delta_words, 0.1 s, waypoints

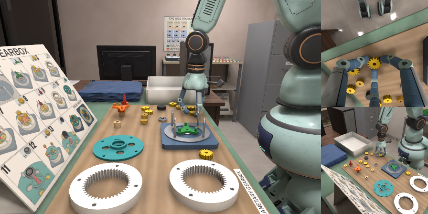R 128 264 756, 0 100 1, -76 1 -65, 33, tips 0 -24 147, 22 13 146, -21 12 146. Base. Camera 288, 0 31 95, 100 -1 0

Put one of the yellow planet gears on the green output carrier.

R down 1 tipaway 0 close 22t500509496i489494495m512494495 B500500500
